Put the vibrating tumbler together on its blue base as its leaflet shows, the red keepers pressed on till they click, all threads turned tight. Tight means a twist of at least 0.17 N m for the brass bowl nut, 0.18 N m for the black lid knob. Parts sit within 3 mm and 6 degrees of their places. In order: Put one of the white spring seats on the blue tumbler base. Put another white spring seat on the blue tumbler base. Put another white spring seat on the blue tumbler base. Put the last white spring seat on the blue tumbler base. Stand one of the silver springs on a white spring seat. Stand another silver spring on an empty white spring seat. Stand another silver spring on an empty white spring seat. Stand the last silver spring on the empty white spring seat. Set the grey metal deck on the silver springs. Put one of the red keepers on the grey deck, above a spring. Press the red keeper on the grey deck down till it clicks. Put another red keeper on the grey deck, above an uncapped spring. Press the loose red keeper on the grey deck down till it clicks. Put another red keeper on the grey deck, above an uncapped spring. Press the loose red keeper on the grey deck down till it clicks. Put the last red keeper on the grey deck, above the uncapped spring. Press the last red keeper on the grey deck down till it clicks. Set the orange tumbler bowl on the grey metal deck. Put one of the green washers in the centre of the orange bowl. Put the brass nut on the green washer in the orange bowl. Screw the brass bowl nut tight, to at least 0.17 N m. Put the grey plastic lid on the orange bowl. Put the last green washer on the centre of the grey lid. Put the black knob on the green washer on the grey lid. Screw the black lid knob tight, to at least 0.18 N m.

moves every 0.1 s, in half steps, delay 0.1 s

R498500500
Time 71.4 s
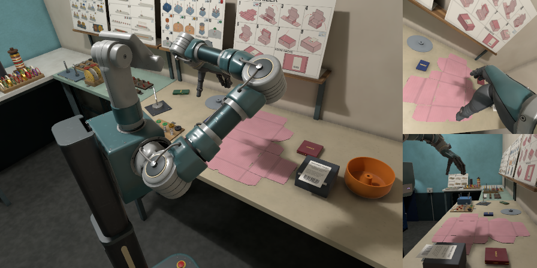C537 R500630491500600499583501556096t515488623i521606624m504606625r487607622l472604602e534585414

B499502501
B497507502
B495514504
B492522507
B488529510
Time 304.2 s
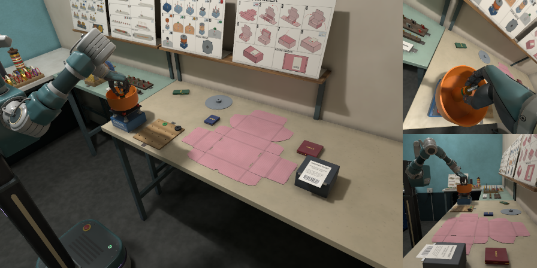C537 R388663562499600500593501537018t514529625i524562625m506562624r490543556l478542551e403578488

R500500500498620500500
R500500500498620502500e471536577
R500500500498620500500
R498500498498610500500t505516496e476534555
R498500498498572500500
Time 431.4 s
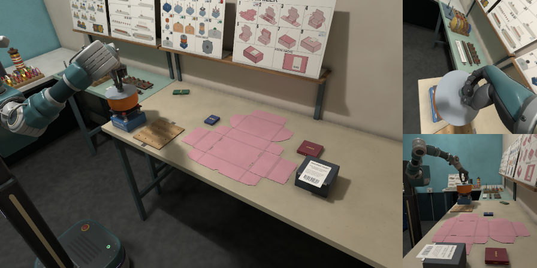C537 R388653562500600500496500600025t515526625i524566625m506567625r490543556l478542551e406573463

R498500502500576500500e457456530
R498500500500580500500e487494532
R500500502500586500500e508520544
R500500502500596500500e511532562
R500500502498610500500e486516583
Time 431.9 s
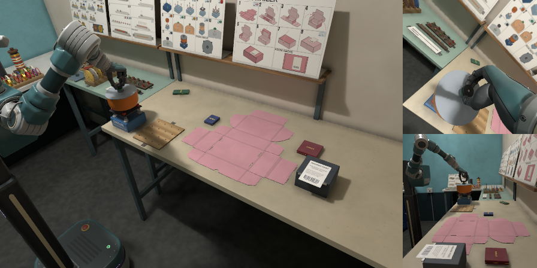C537 R388653562499600500562501579025t515526624i524566625m506567625r490543556l478542551e402570473

R498500500498618500500
R496500499498620500500m500493498
R498500500498620500500
R498500500498620500500e481542586
R496500497498618500500
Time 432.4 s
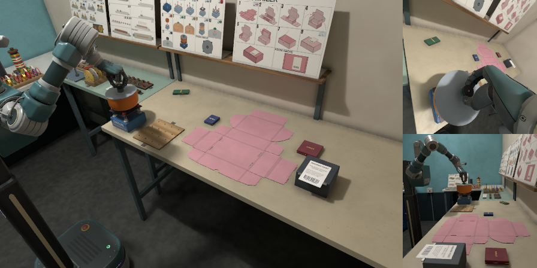C537 R388653562500600501599500487025t514526624i524565625m507567626r490543556l478542551e391572496

R498500498498616502500
R494500497498582502500
R494500497498536502500
Rt504516496m499492497
hold
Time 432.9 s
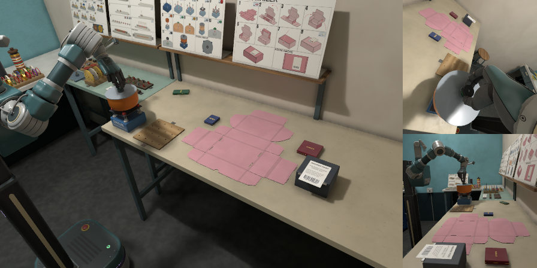C537 R388653562501600501569500428025t514526624i524565625m507567626r490543556l478542551e389578504

hold
hold
hold
R494500497
hold
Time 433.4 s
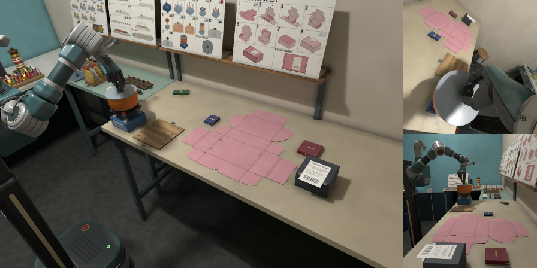C537 R388653562500600500569500428025t515526625i524566625m506567625r490543556l478542551e389578505

hold
Rt501514497i499495499m500494498
Rt500506499i499498500m500497499
Rt500499500i500501500m500501500
R496500497500494500500t500499500m500501500
R496500499500454500500t500498500i500502500m500502500
R496500499500410500500t500498500i500502500m500502500
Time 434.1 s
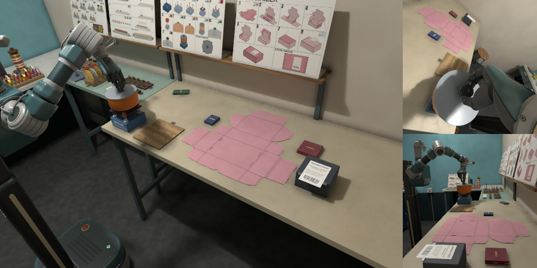C537 R388653562500600500572500431029t516524625i524567625m506568626r490543556l478542551e390577503

R496498497500388500500t499497500i500504500m500504500
R498498500500384498500t500497500e543488427
R498500502500382498500
R496498501500382500500t500499500i499500500r500499502l500499501e557510411
R496498499500384500500i499500500r500498506l501498505
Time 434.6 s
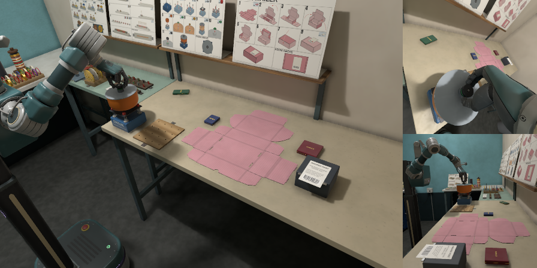C537 R388653562500600499597500525036t516521625i524572625m506572626r490543556l478542551e402576484

R498498500502384500500t499501500r500498504l500499504e563538402
R498500500502388500500r500497504l500499503
R498498500502396500500i501500500r500498504l500500502
R498500500500404500500e539554441
R498500502500412500500
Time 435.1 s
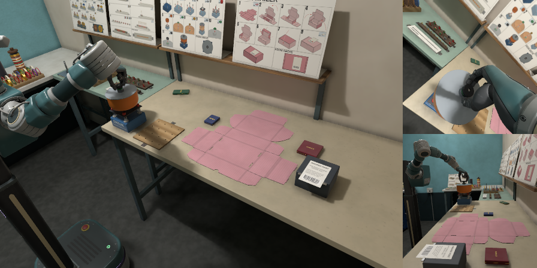C537 R387653561500600499532501595035t515522625i524571625m506572626r490539563l478540556e415587464

R498498502502418502500r500500502l500500502
R498498502502418502500e534586491
R500500500500416500500r500501501e533602509
R500502498498412500500r500501501l501500501
R498500498500406500500
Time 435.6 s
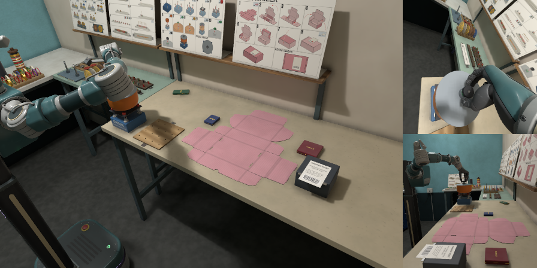C537 R388653562501600499458501591035t515522625i524571625m506572626r490540565l478540558e422606463

R496498499500400500500
R496500499500392500500l500499501e491534577
R496500501500386500500
R496500501500382500500e468512605
R496500499498382498500
